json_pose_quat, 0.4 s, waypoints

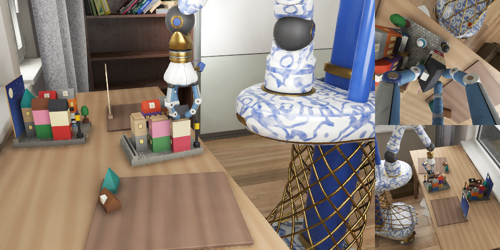R 394 -5 138, -1 -4 -100, -8 100 -4, 32, tips 0 -35 147, 15 10 146, -15 10 146. Base. Camera 617 835 447, -26 -89 -37, -96 28 -1
{"arm": {"position": [0.394, -0.005, 0.138], "rotation": [0.004, 0.040, -0.999, 0.022], "gripper": 0.032, "thumb": [0.000, -0.035, 0.147], "index": [0.015, 0.010, 0.146], "middle": [-0.015, 0.010, 0.146]}, "base": [0.000, 0.000, 0.000]}

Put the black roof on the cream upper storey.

{"arm": {"position": [0.394, -0.004, 0.129], "rotation": [0.004, 0.040, -0.999, 0.021], "gripper": 0.017, "thumb": [0.000, -0.021, 0.142], "index": [0.012, 0.002, 0.143], "middle": [-0.012, 0.003, 0.144]}}
